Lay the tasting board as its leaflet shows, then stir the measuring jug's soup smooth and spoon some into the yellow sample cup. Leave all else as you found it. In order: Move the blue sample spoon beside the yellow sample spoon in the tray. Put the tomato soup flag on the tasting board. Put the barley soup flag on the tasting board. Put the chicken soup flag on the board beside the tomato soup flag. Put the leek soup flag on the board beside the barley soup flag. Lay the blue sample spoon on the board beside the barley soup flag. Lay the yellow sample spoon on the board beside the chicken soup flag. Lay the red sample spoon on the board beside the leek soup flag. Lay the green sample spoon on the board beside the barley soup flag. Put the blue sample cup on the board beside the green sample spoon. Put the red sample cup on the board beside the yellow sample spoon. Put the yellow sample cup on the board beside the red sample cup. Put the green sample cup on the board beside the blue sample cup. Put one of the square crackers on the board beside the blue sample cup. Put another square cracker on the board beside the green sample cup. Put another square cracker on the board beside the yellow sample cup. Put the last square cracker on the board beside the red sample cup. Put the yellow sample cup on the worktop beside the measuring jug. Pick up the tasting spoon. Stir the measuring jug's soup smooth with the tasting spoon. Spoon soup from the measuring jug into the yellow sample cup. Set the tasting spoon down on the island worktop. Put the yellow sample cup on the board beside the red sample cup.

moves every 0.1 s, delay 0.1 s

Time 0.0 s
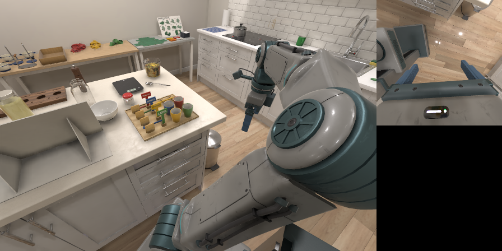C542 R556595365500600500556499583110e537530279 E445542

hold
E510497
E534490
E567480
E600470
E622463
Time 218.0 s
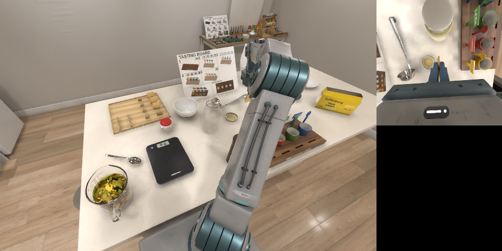C544 R579613422519598509542500409004e548541332 E476544

R556501478
R555503477
R554504476
R553506475
R553508475
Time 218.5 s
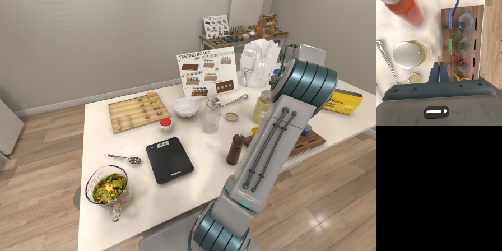C544 R609613410519598509541500409004e560543326 E476544

R552512474e527511491
R550515473500501500500
R548520472
R544524474
R539531476
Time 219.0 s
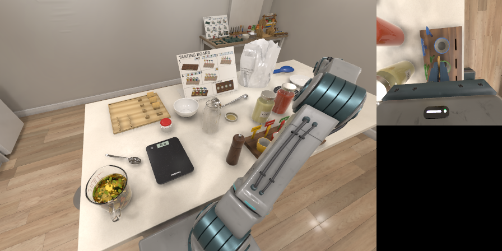C544 R637621396519598509540500408004e573549322 E476544

R533536479
R523537484
R515534489
R508526494
R504518497
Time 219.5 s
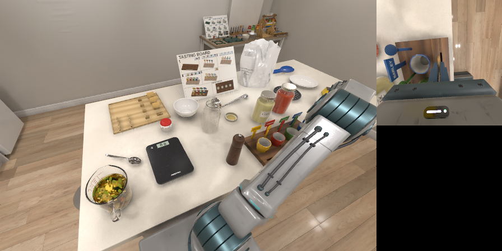C544 R653639386519598509540501408004e583557320 E476544

R501509499
hold
hold
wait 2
R500501500
R501502500
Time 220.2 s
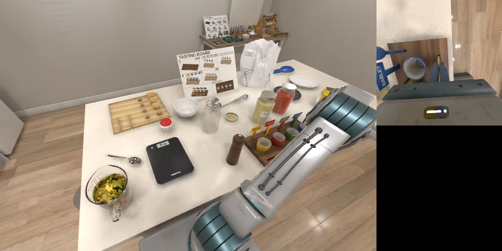C544 R654644385519598509540500408004e585559320 E476544

R501504500
R500505500
R500505500
R500505500
R500505500
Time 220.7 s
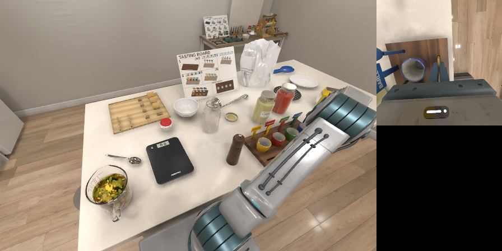C544 R655646385519598509540500408004e585560321 E476544

R499506499
R499506499
R500505500e504503499
R500505501
R500505500500500500500
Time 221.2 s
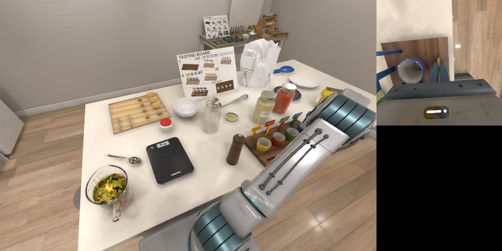C544 R654649385519598509540500408004e586561321 E476544

R500503500
R500502500
hold
hold
R500500500
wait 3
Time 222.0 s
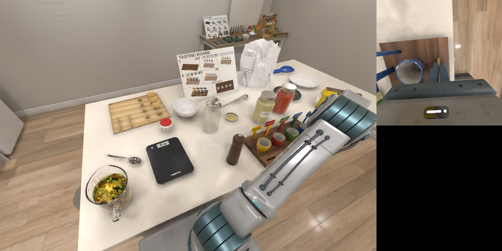C544 R655650385519598509540500409004e586561321 E476544

R500500500500500500512
hold
hold
hold
R500498500
R500494500
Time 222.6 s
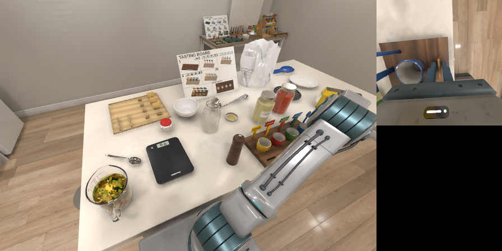C544 R655650385519598509540500409016e586562321 E476544

R499487501
R498479501
R495473502
R490469505500498500500
R481466510500496500540
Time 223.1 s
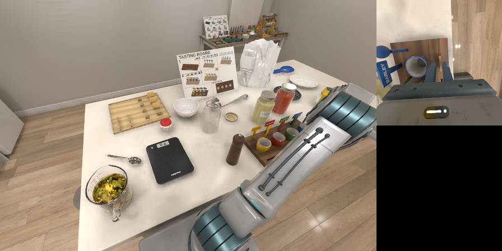C544 R653640386519598509541500409016e584558320 E476544

R470468516500494500540
R461472520500492500535
R455478523500489500500
R451484524500487500500
R448489525500486500500e482486500
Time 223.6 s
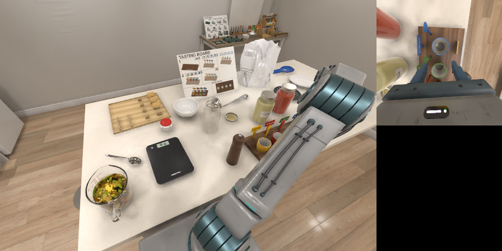C544 R634625396518598512554501416062e574548320 E476544

R447493525500486500500
R447495524501487500500
R446497524501486500500
R446498523500486500500
R446500523500487500500
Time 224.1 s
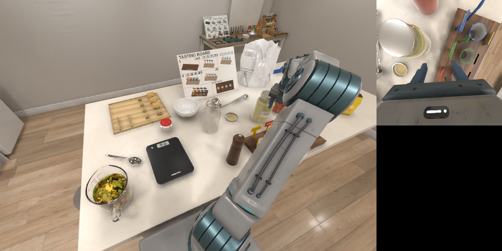C544 R605622409515597517574501433062e563541321 E476544

R445501523501487500500
R445502522501486500500
R446502521501486500500e489500508
R445503522501487500500e490501509
R445504521501487500500
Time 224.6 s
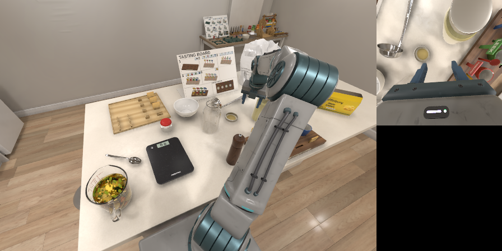C544 R575623420510597522589501454062e555539325 E476544

R444504520501487500500
R444504520501486500500
R445505520501486500500
R445506519501487500500
R444506518501487500500
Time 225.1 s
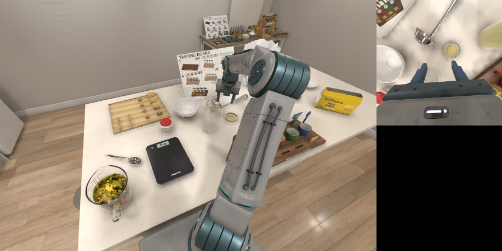C544 R544625431505597525598501478062e547541332 E476544

R444506518501487500500
R444506518501487500500
R444507517501487500500e485514520
R443507517501487500500
R444508516501487500500
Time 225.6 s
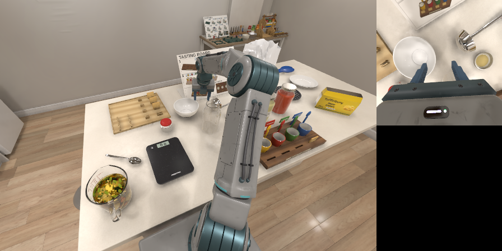C544 R513629440499596527600501503062e538547342 E476544

R443508516502487500500
R443508515502487500500
R443509514502487500500
R443510514501487501500
R444510514501488501500
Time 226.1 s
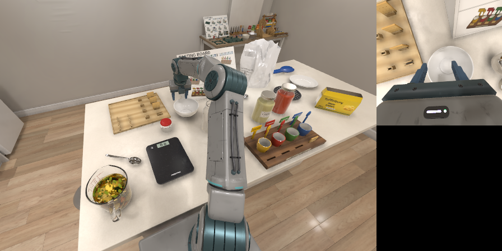C544 R482633448492596528596500527062e525557353 E476544

R445511513502489500500
R446513511502491500500
R451513509501494500500e469531513
R461513508501497500500
R472511506
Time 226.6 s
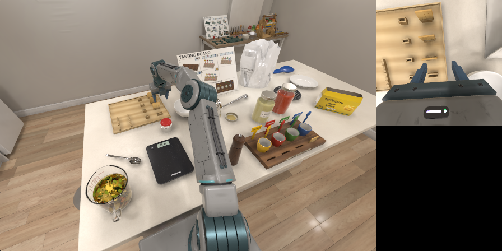C544 R454640454487595527591500543062e508573362 E476544

R482508503
R492504501
hold
R500499500500499500500
hold
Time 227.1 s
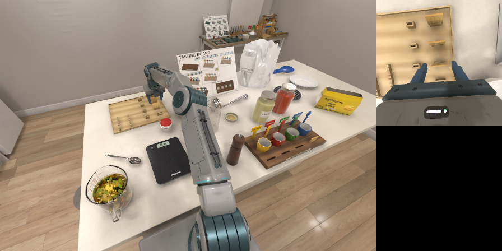C544 R447643455487595528590500543062e500580364 E476544

hold
hold
R500504500
R500509500
R500514500
R500515500499501501500
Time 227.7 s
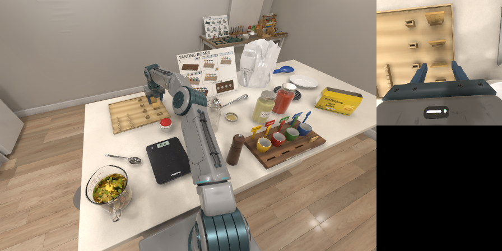C544 R447646455487595528590500544062e500581364 E476544

R500513500
R500510501500500500500
R499506500
R499502500500500500493
hold
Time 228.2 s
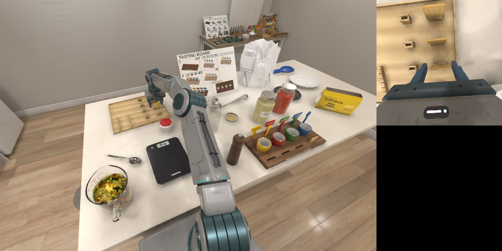C544 R447651455486595527590501543062e500583365 E476544

R500500500500500500493
R500500500
R500500500500500500493
hold
R500499500
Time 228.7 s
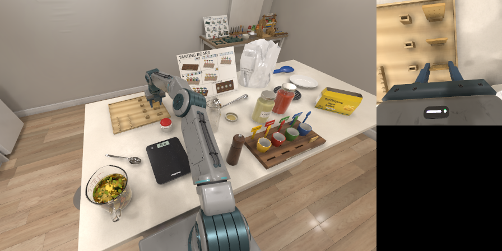C544 R447651455486595527590501543046e500583365 E476544

R500495500
R501489499500500500493
R505483499
R510480499
R521477498
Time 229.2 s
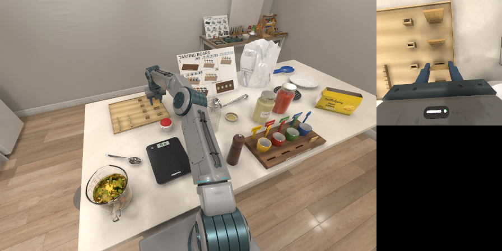C544 R448646455487595527590501543045e501581364 E476544

R531476496
R542477495
R549480493
R554483492e541475487
R555484491e541478486
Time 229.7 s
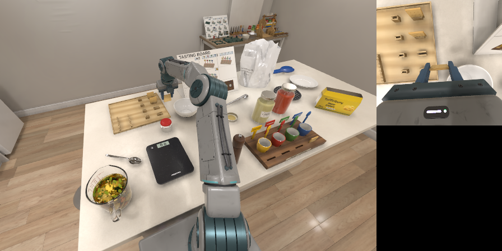C544 R472633452487595528590500543045e520565359 E476544

R555486489
R555487488
R556488487
R556489486
R555489485
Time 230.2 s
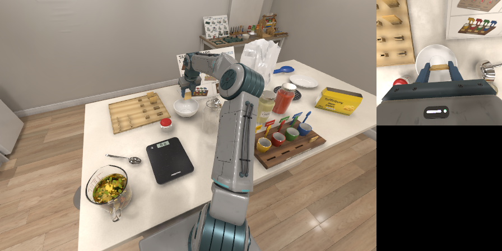C544 R499627447487595527590500543045e535556351 E476544

R554490484500501500500
R554491483e530489477
R554491481
R555491480
R554492479
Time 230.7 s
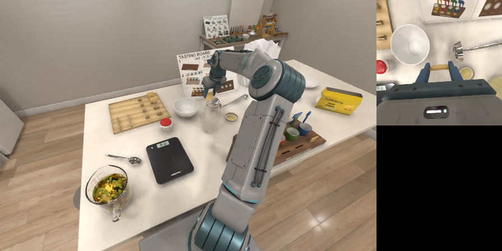C544 R529621438487595528591500542045e552548338 E476544

R553493479
R552493478
R552493476
R552495475e522497475
R552496474e522499476
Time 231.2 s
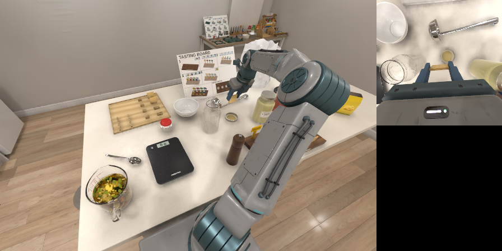C544 R558618426487595528591500542045e563544325 E476544

R552496473500501501500e519499476
R550497472e517500476
R550498471e517501477
R549500471e516502478
R549501470e516503479
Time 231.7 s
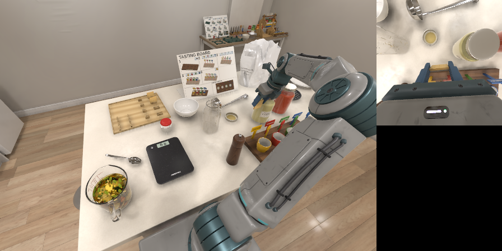C544 R586616411487595528591501542045e574544311 E476544

R548503468e516504479
R548505467e516505479
R546508467e516507480
R545512467e516509481
R543518467e516511482
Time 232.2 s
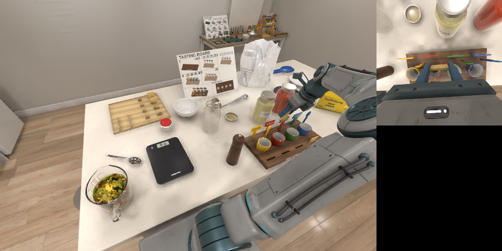C544 R612619394487595528591500542045e583546300 E476544

R540524468500501500500e517513483
R534531472e517515486
R527535477e517516489
R519536484e515515493
R512533489e512514496
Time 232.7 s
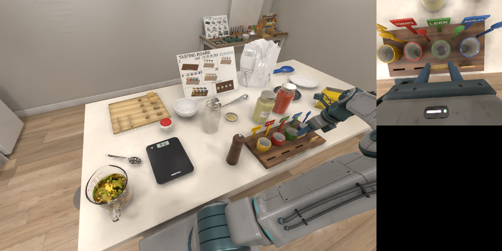C544 R631634379486595528591501541045e592554291 E476544

R507526494e508511498
R503518497e505507500
R501509499e502503500
Re501501500
hold
